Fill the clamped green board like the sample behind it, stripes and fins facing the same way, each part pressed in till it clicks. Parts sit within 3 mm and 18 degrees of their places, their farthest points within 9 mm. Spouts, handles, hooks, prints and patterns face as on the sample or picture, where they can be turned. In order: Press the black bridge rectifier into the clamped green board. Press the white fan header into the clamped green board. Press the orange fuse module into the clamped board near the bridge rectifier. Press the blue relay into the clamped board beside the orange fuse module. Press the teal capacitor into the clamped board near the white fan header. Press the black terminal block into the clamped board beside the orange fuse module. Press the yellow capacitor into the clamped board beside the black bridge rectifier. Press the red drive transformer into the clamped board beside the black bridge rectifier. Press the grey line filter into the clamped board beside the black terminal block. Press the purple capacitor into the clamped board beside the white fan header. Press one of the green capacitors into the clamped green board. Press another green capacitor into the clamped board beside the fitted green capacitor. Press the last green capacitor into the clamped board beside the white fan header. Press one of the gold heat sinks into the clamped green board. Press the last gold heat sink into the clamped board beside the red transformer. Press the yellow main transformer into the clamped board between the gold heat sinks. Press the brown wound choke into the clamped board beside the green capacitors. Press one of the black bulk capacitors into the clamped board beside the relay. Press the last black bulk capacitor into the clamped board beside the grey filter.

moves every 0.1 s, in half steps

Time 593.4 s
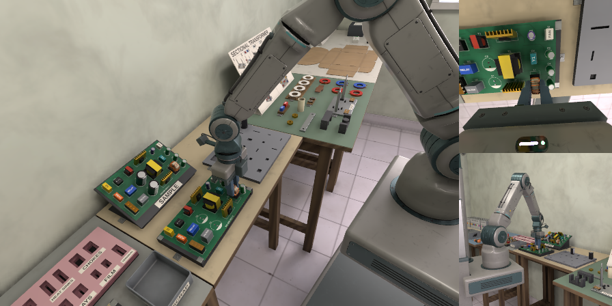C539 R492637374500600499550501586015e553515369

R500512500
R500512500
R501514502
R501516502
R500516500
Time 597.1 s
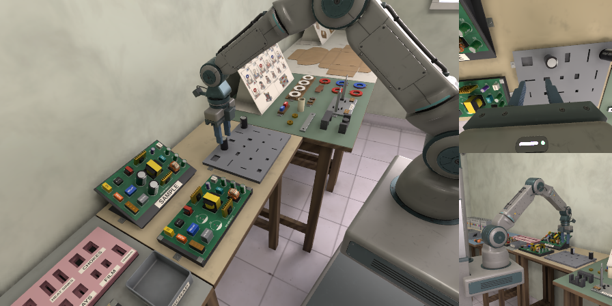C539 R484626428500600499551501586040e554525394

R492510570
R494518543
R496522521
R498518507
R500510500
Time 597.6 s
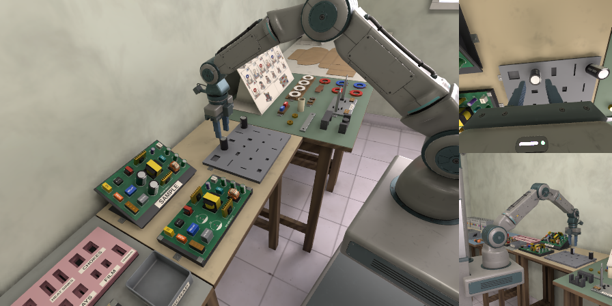C539 R483630439500600499551501586040e551532400

R502506499
hold
hold
hold
hold
R500510500
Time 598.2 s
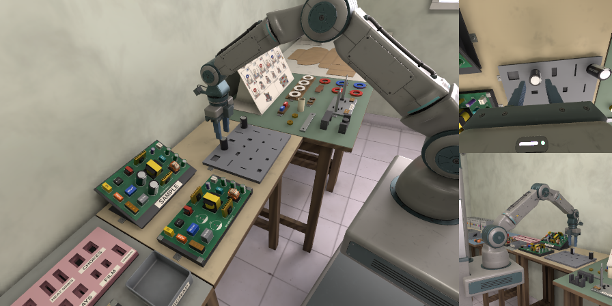C539 R483631438500600500551500586040e551532400

R500522500
R500538500
R500548500
R500540500
R500522500
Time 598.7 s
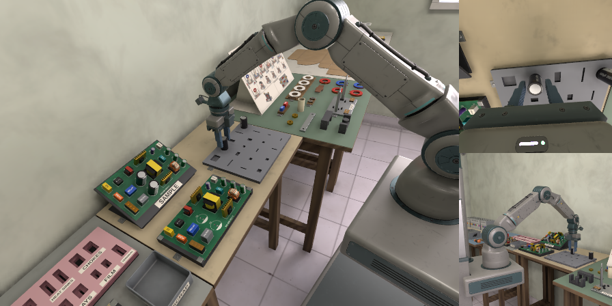C539 R483641439500600500551500586040e549536402

hold
R500502500500500500460
hold
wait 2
R500498500
R500490500
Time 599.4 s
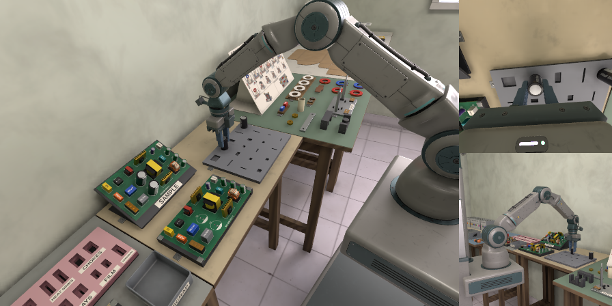C539 R483641438500600500551500586028e549536402

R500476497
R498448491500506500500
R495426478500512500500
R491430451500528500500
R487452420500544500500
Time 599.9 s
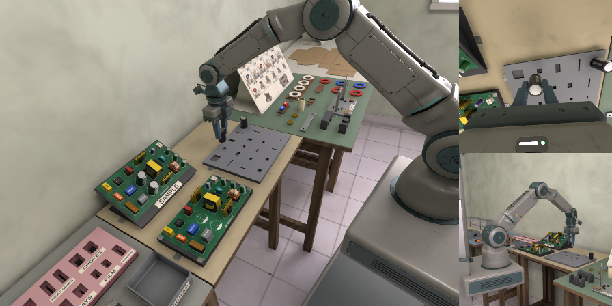C539 R482630435499600500557501582028e551529396

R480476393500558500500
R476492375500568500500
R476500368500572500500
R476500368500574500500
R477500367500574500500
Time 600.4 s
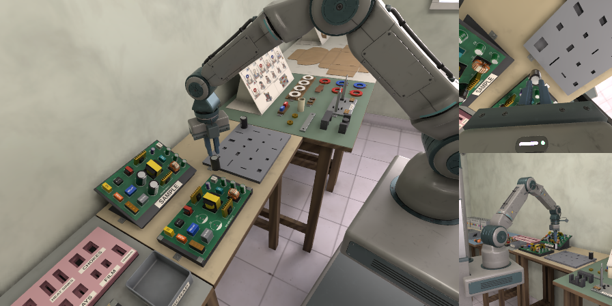C539 R477625405500600500592500539013e548521375

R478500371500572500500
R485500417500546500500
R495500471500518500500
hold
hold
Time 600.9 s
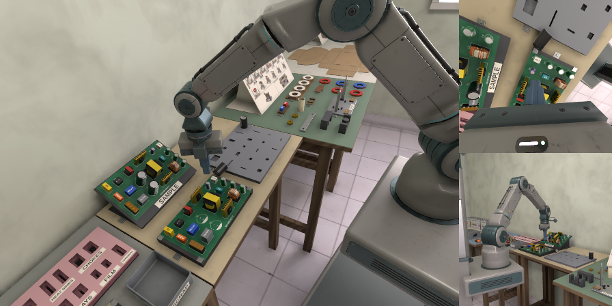C539 R474625384500600501600500498000e546520364

hold
R500500500500500500500
R501500502500500500540
R500500500500500500540
R500500500500500500540
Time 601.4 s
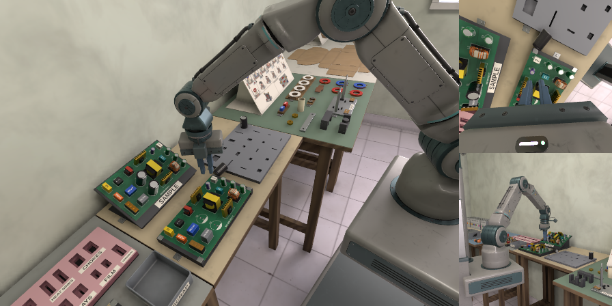C539 R474625384500600500600500498012e546520364

R500500500500500500518
hold
hold
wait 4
R501498502503496500496
R502498506504490499500
